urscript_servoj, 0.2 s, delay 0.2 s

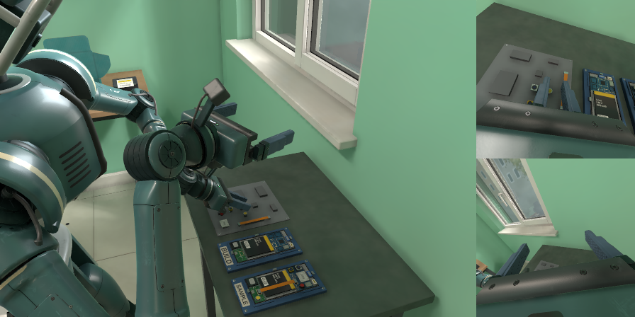R joints 41 35 -13 143 -131 74 32, 436 -111 470, 78 60 -16, 59 -80 -12, 110. L joints 46 48 -92 113 -10 -70 -80, 474 204 55, 81 9 -58, 12 -99 1, 23. Torso joints 449. Base. Camera 299 -669 757, 15 84 -53, 98 -20 -3
servoj([0.7072, 0.6193, -0.2316, 2.4926, -2.2902, 1.2907, 0.5557]) # right
rq_move(0) # right
servoj([0.7963, 0.8438, -1.6001, 1.9721, -0.1764, -1.2299, -1.4026]) # left
rq_move(201) # left
set_torso([0.449])
set_base([0.000, 0.000, 0.0000])

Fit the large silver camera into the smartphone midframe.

servoj([0.7652, 0.9358, -1.6076, 1.9352, -0.2361, -1.1137, -1.3557]) # left
